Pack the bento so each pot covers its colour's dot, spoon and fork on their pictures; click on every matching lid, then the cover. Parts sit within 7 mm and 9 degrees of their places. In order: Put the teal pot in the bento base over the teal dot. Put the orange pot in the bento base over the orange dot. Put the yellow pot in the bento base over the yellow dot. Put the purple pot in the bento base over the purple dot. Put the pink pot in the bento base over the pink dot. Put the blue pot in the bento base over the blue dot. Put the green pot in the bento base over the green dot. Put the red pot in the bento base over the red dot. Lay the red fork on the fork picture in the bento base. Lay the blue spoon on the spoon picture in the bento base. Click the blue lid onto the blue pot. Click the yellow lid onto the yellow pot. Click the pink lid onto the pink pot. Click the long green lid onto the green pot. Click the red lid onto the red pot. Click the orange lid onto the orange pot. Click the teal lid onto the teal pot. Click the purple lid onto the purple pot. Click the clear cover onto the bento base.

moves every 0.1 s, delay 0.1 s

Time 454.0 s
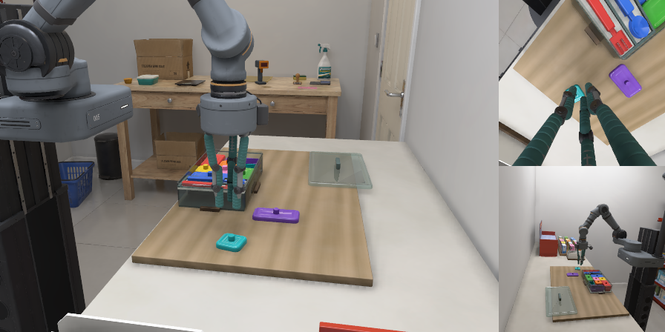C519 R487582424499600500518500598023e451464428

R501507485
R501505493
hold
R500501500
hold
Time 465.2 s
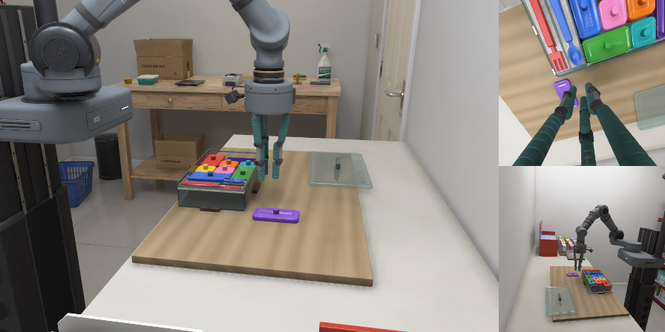C519 R507580457500600501471499596023e465466450

R508511470499495500500
R505510479500496499500
R503508489
R501505495
R501502499499500500500
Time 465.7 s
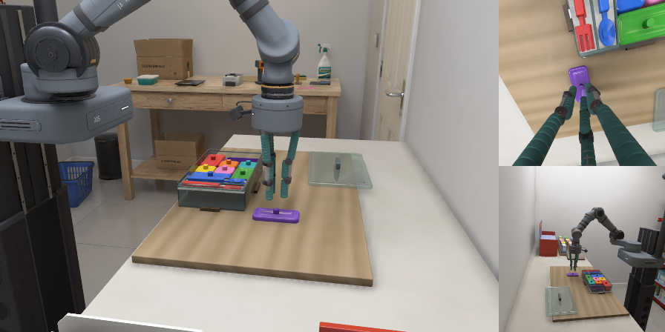C519 R510585447500600501465499594023e467470444

hold
hold
hold
hold
R501510500e503508499
R502519500e507515499
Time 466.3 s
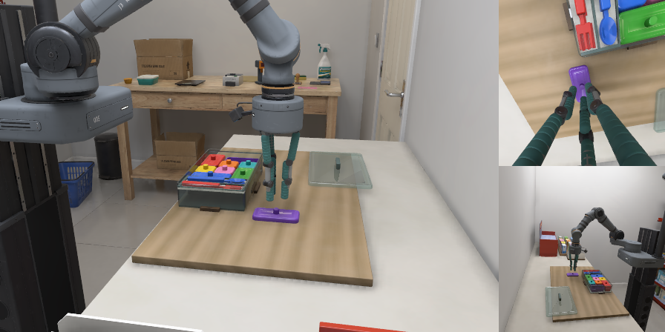C519 R510585447500600500465500594023e468470445

R501521500e506516499
R501517500e506511500
R500510500
R500505500
hold
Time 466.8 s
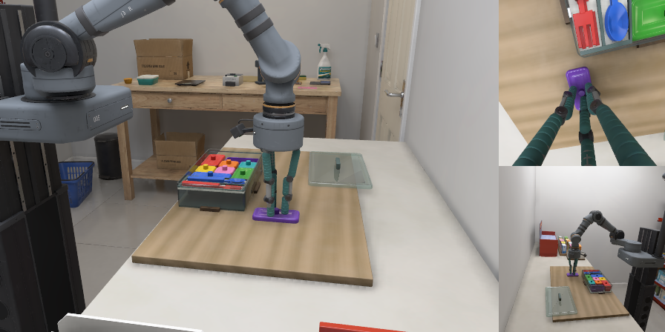C519 R510594447500600500465500594022e471476444

hold
R500502500500500500478
hold
hold
hold
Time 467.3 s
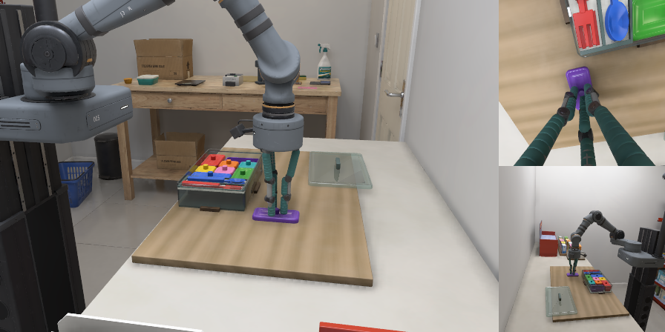C519 R510594447500600500465500594013e471477444

hold
hold
hold
hold
R500489501
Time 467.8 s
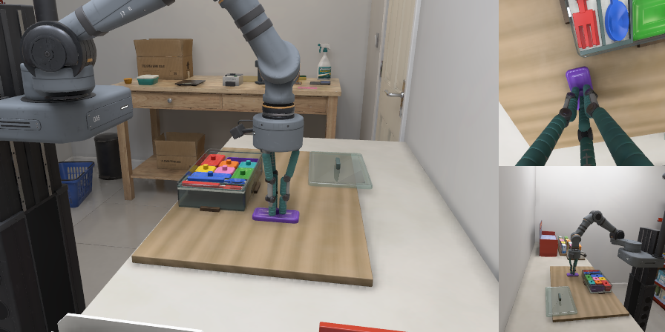C519 R510594447500600500465500594011e471477444

R500475503
R498463510
R496459520
R495464532
R493473542
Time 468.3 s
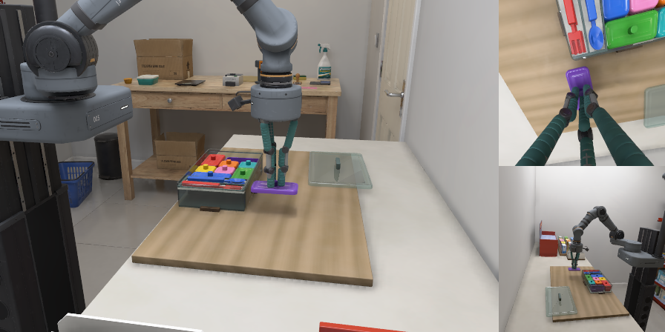C519 R509578453501600500465500594011e465467447

R493482549
R492489551
R491495552
R491500552
R491503552
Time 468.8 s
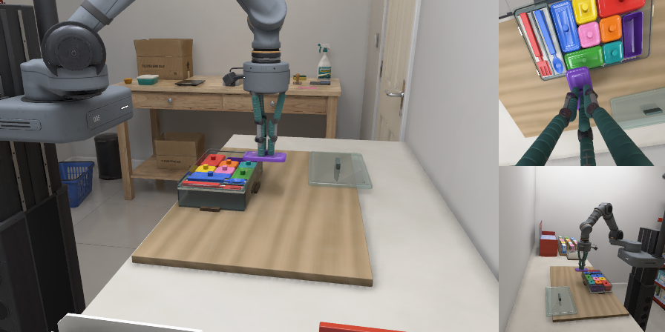C519 R504571483500600500465501594011e461461465

R491505552e500507529
R492507550
R492507546
R494506537
R496505527
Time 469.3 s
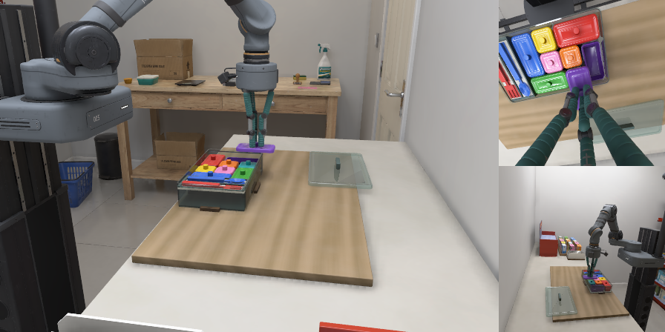C519 R499574506500600500465500594011e461464478

R498503516
R499502508
hold
hold
hold
hold
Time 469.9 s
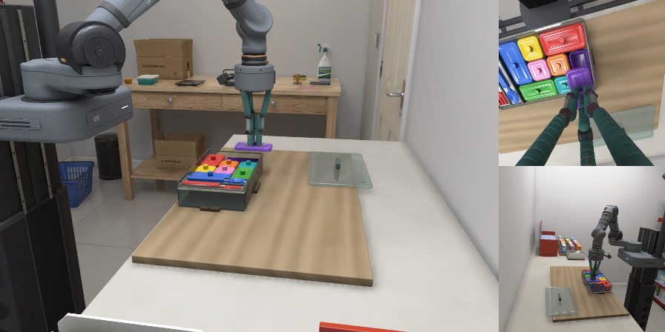C519 R498575513500600500465500594011e461466483

hold
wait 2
R494501502
R488502505
R483503507500499500500
R482504507
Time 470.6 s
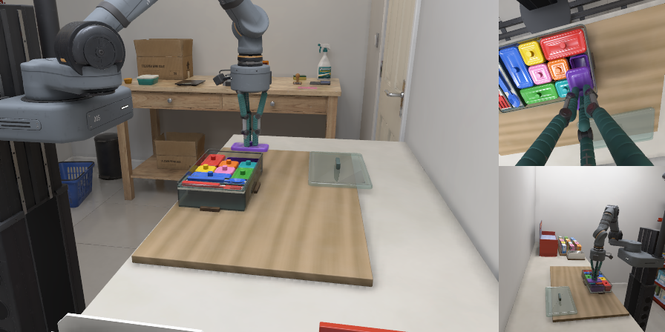C519 R495576514500600500465500594011e460465484

R487505505
R493506503
R497508501
R500510500
R501510500
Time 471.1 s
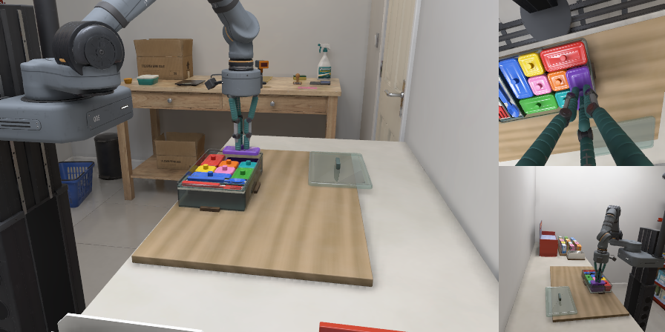C519 R490580516500600500464500593011e458466486

R502509501
R501509501
R501508501
R500507500
R500506500
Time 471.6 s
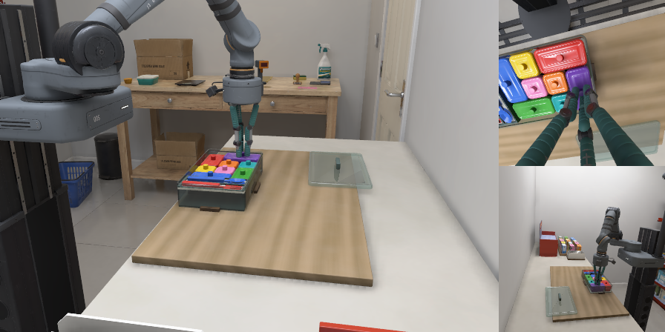C519 R490585516500600500464500593011e460469488

hold
R500501500
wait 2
R500506500
R500510500
hold
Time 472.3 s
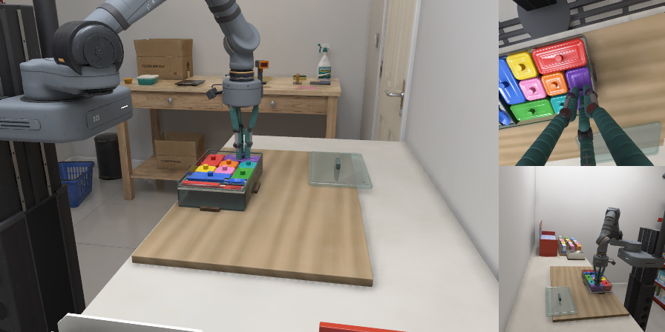C519 R490585516501600500464500593011e460469488

hold
R500505500
R500501500
hold
hold
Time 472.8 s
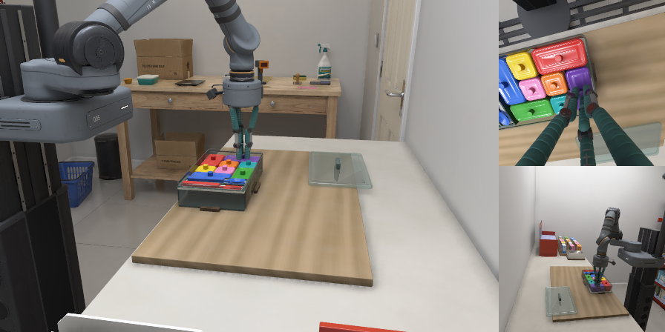C519 R490586516500600500464500593011e460469488

hold
R500500500
R500499500500500500510
R500499500500500500506
hold
hold
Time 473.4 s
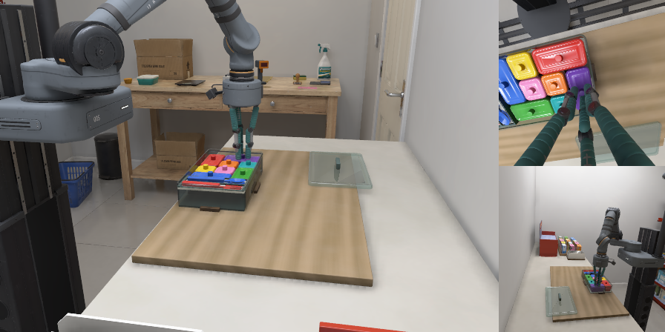C519 R490585516500600500464500593018e460469488

R500498500
R500491500
R500483500
R500482500
R500485500
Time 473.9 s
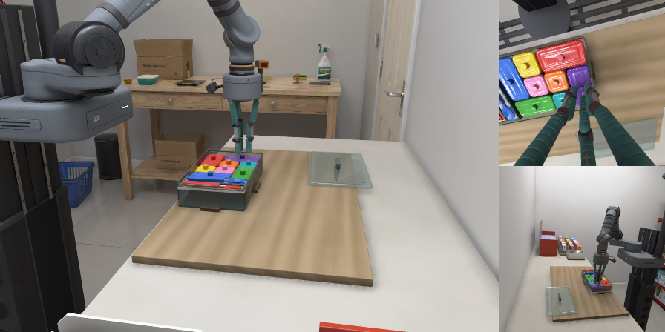C519 R490579516501600501464500593018e458466486

R500491500
R500495500
hold
hold
hold
B500504500
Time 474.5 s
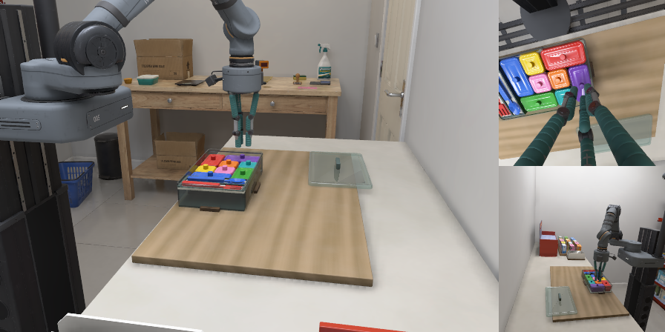C519 R490577516500600500464500593018e458464485

B500515500
B500530500
B500544500
B500553500
B499557500
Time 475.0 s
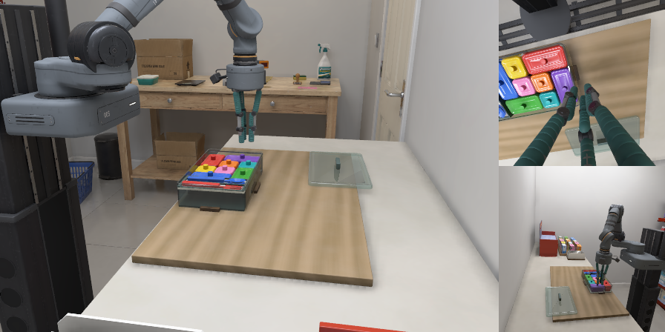C519 R493577534500600501464500593018e461464503

B499556500
B500550500
B500539501
B500525501
B500510500
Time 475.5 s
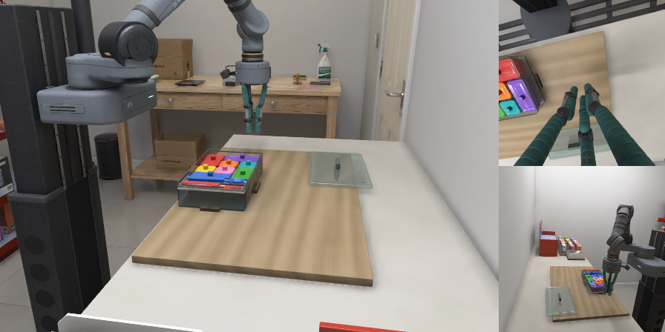C519 R497577559500600500464500593018e464464527

hold
hold
hold
hold
R500500501
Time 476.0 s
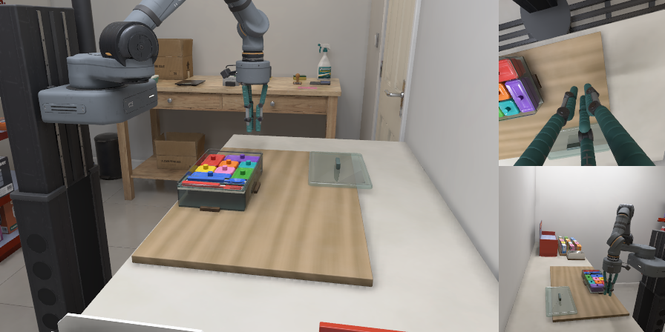C519 R497577558500600500464500593018e464464527

hold
hold
hold
hold
R508501495500500500516
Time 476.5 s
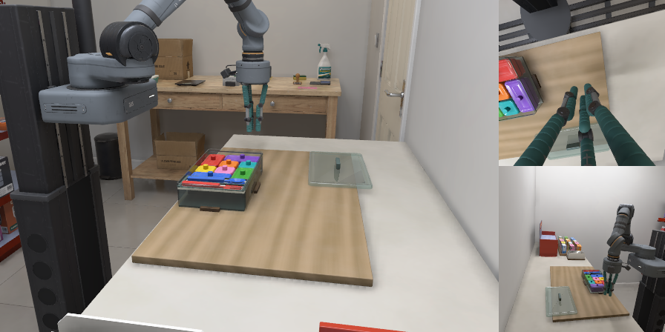C519 R497577558500600500464500593018e464464527

R518502489
R530503483
R538505478
R544505475
R546505474
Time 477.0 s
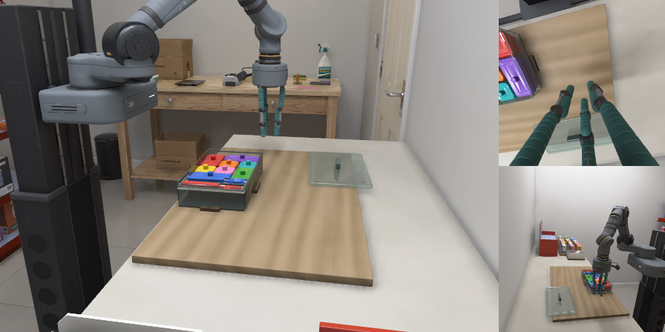C519 R514578548500600500464500593034e475469523

R546505474
R547506473
R547506473
R546505474500499499500
R545505475
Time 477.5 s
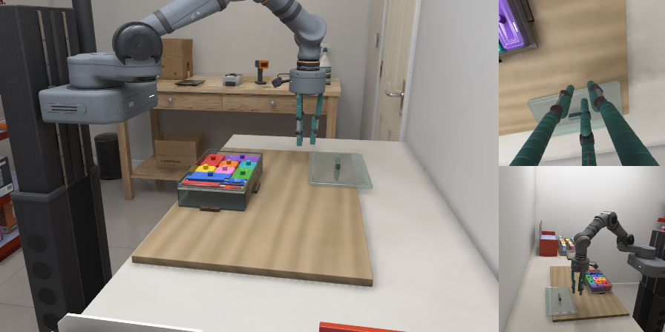C519 R537581536499600500464499593034e488477518

R542505476
R534504481
R525502486
R515501492499500499500
R508501496
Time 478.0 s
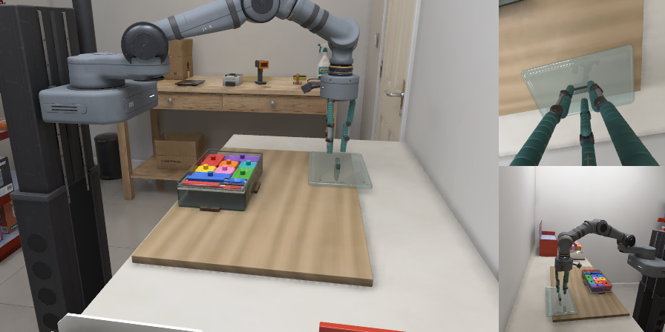C519 R556583525499600500463499593034e501491515

R504500499
R502500499
hold
hold
hold
R500507500500499500500
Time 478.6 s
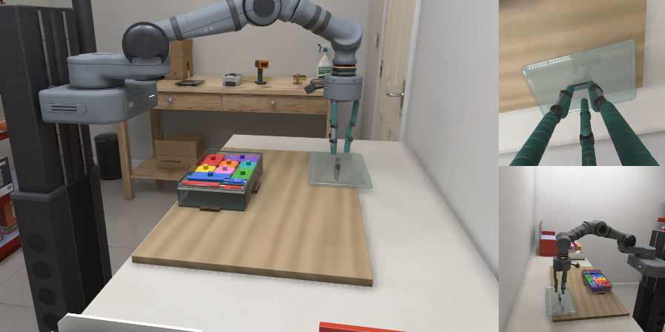C519 R557583525500600500463500593034e501492515

R499515499500498500500
R500520499
R500520500
R500516500
R500510500
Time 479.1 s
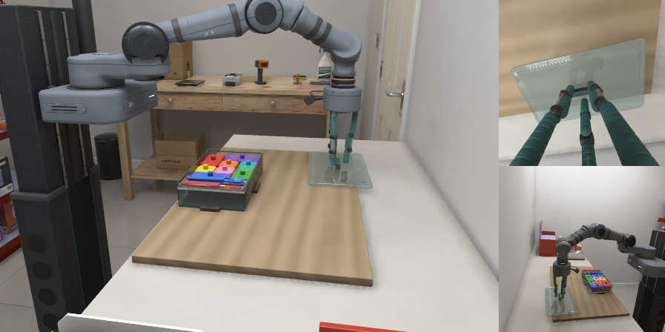C519 R556592525500600500462500592034e503497515

R500506500
R500503500
hold
hold
R500502500500500500490
R500502500500500500490
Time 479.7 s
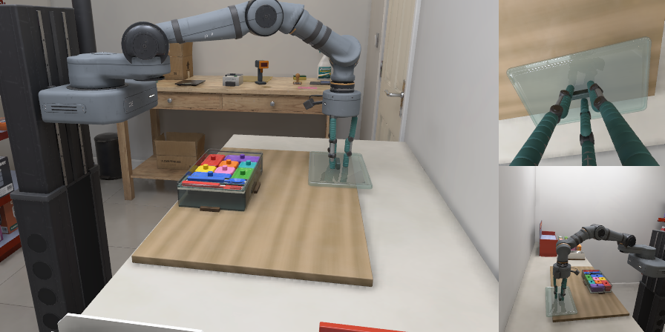C519 R557594524500600500462500592034e503498515

R500502500500500500490
R500502500500500500470
hold
hold
hold
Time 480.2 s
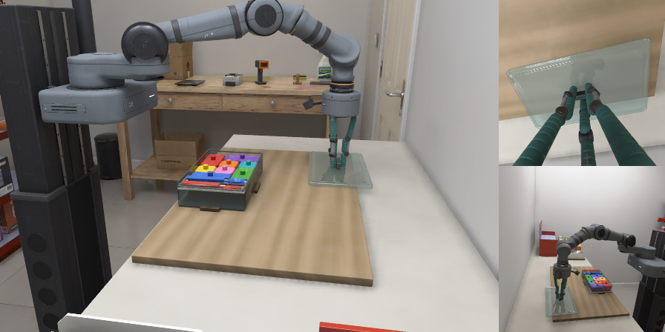C519 R556594525500600500462500592021e503498515

hold
hold
hold
R500488499
R497475498
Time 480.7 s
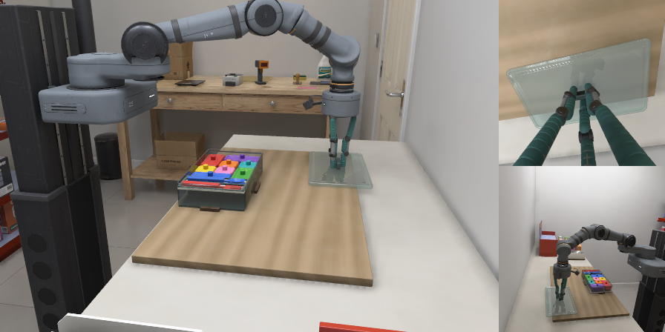C519 R556592525500600500462500592020e502496515

R485465493e485470490
R471463489
R460468483501501501500
R454477481
R451485480
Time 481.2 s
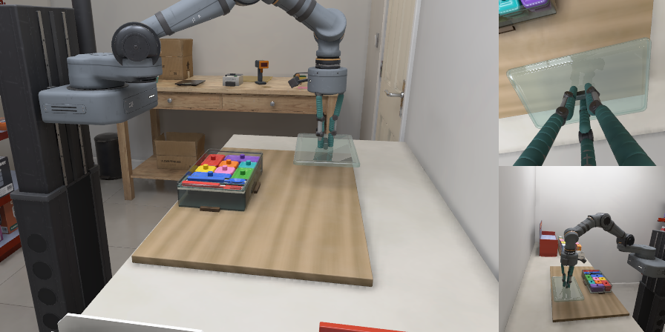C519 R541576517501600500462500593020e488476506

R449489480
R448492480500501501500
R448494479
R448497479500501502500
R449499479
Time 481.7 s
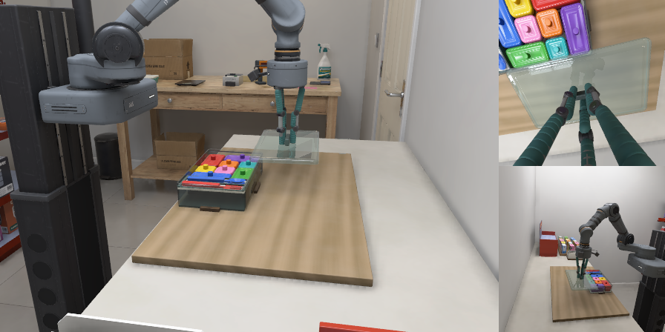C519 R513572506501600500463500593020e468461496

R449500480
R449500480500501501500
R450501480
R453502481
R462503485
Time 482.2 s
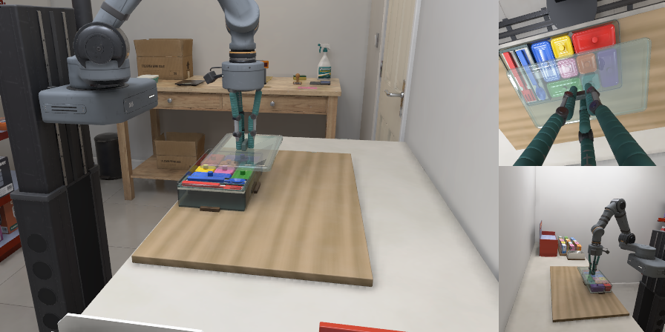C519 R487573494501600500464500593020e450453487

R473502489
R484501493
R492500497e493501497
R497500499
hold
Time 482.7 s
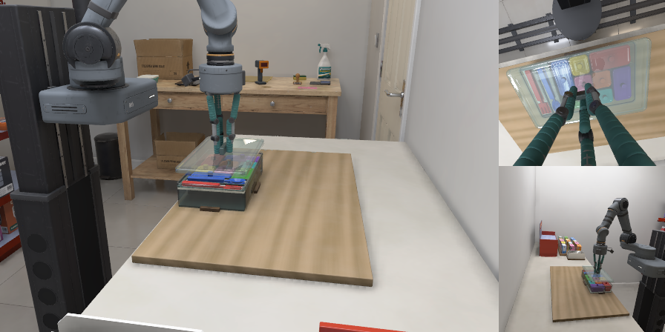C519 R478573491500600500464500593020e445451485

R500500500
hold
R500500500
hold
hold
R501506499
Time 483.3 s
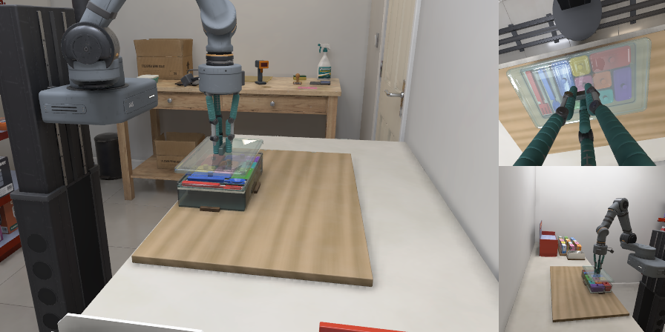C519 R478573491500600500464500593020e445451485

R501512498
R501513498
R500510499
R499508500
R500507500
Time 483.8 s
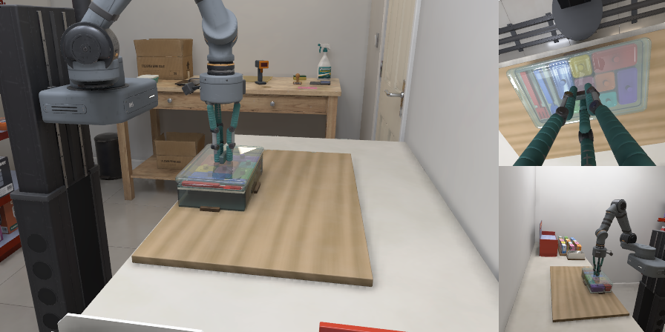C519 R479579490500600500464500593020e449455485

R500504500
R500501500
hold
hold
R500506500
R500511500
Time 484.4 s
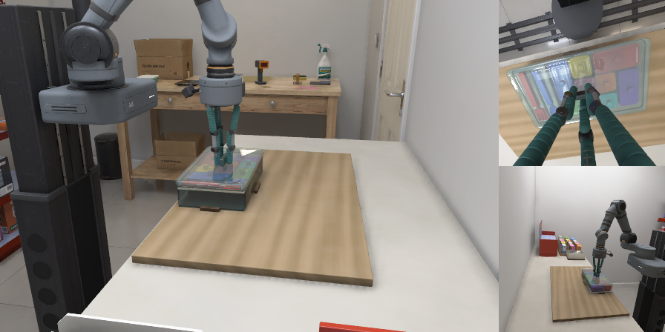C519 R479580490500600500464500593020e450455485

R500512500
R500510500
R500506500
R500502500
R500501500
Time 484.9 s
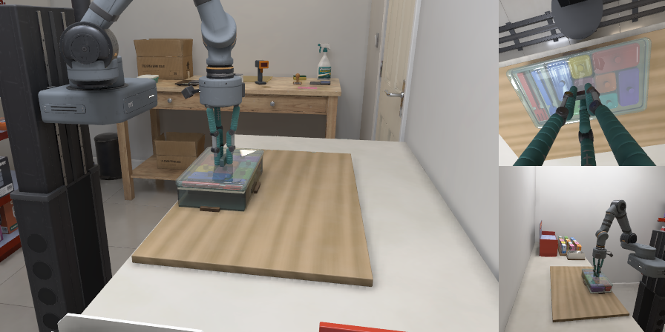C519 R479580490501600500464500593020e450455485

hold
hold
R500500500
R500500500500500500513
hold
hold
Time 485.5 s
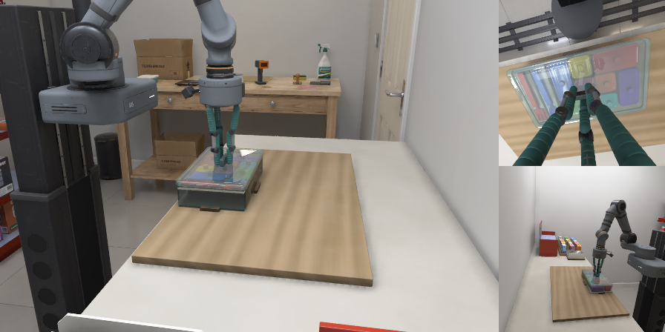C519 R479580490501600500464500593023e450455486

hold
R499499499500500501540
R499488499500500500540
R500474500500500500540
R497461502500500500540
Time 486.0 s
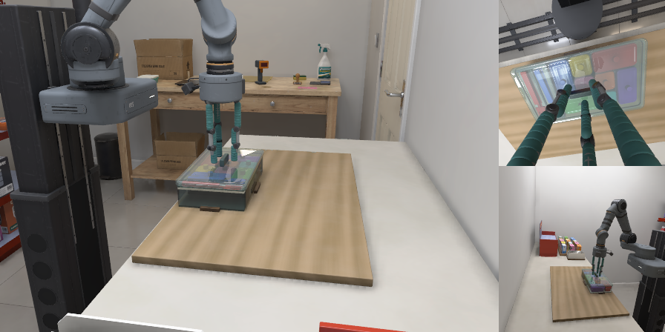C519 R479577490501600500464500593048e448454485

R494453503500500500540
R486451505500500500540
R480456507500500501540
R478467507500500501540
R481479507500500501540
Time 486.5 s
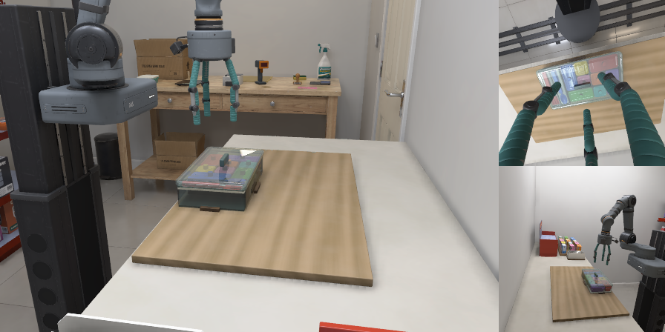C519 R472553492501600500464500593092e427444483

R487489505500500501532
R493495503
R497498501
hold
hold
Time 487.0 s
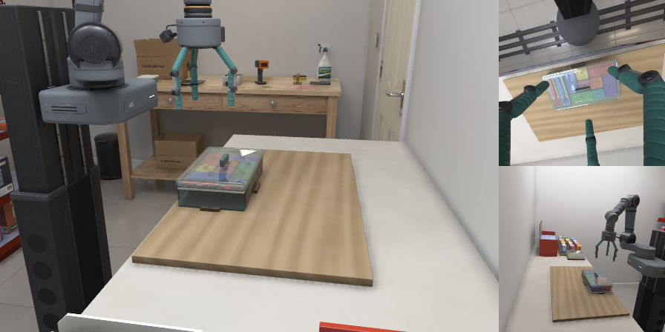C519 R467548494501600500464500593128e418442481

hold
hold
hold
hold
hold
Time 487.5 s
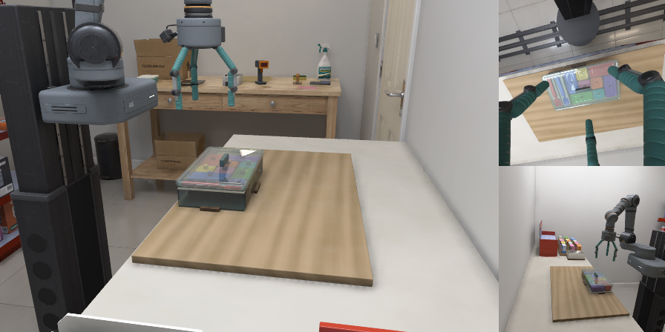C519 R467548494501600500464500593128e418442481

hold
hold
hold
hold
hold
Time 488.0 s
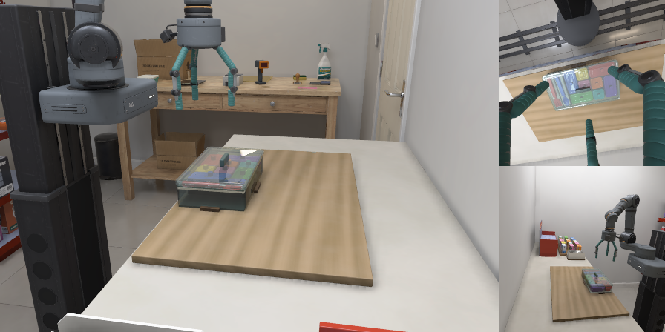C519 R467548494501600500464500593128e418442481

done
